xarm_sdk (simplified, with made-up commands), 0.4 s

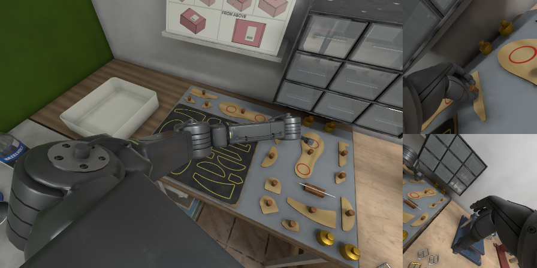R 399 -341 292, 33 9 -94, 91 24 34, 81, tips 13 -10 103, 18 89 104, 3 90 105, -11 90 102, -24 88 86. L 674 93 37, 18 5 -98, -95 -25 -18, 14, tips 13 -26 105, 20 -53 105, 5 -53 105, -8 -34 56, -18 -33 51. Base. Head 40 52. Camera 111 46 614, 47 40 -79, 64 -77 0
right.set_servo_cartesian([398.8, -341.2, 291.8, 160.0, -0.1, 104.9])
right.set_gripper_position(850)
right.move_thumb(12.6, -10.4, 103.3)
right.move_index(17.7, 89.0, 104.3)
right.move_middle(3.3, 89.7, 105.3)
right.move_ring(-10.5, 89.9, 102.2)
right.move_little(-23.7, 87.9, 85.7)
left.set_servo_cartesian([673.9, 93.2, 36.6, -169.4, -0.1, -75.2])
left.set_gripper_position(148)
left.move_thumb(12.8, -26.3, 104.8)
left.move_index(20.1, -53.0, 105.3)
left.move_middle(5.2, -53.0, 105.5)
left.move_ring(-8.4, -33.5, 55.6)
left.move_little(-18.2, -32.6, 50.5)
base.move(0.0, 0.0, 0.0)
head.move(40.1, 52.0)

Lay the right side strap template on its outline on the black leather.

right.set_servo_cartesian([398.4, -341.1, 291.9, 160.0, 0.0, 104.9])
right.move_ring(-10.6, 89.9, 102.2)
left.set_servo_cartesian([673.8, 93.3, 36.5, -169.4, -0.1, -75.2])
left.set_gripper_position(0)
left.move_thumb(12.8, -33.5, 103.2)
left.move_index(20.1, -48.2, 105.4)
left.move_middle(5.2, -49.0, 104.5)
left.move_ring(-8.8, -33.6, 55.2)
left.move_little(-17.3, -32.7, 50.1)
base.move(0.0, -0.1, 0.0)
